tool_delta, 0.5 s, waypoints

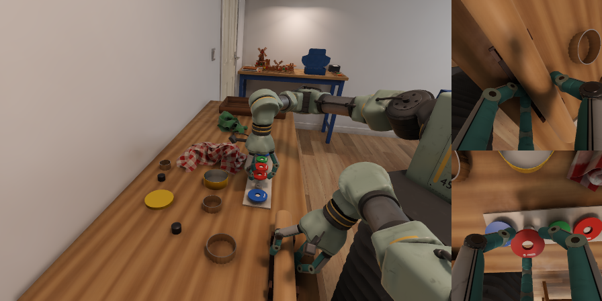R 119 441 694, 0 100 -1, 71 1 71, 49, tips 0 -28 146, 26 14 146, -34 20 147. L 167 470 375, -39 92 8, -90 -40 18, 26, tips 0 48 146, 5 -5 143, -5 -5 143. Base. Camera 513, 1 46 89, 100 -3 0

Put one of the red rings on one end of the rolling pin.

R476439379508487500485t500505499i494497498m508495498 L500500500500500500496t500470492i477515481m523515481 B500500500
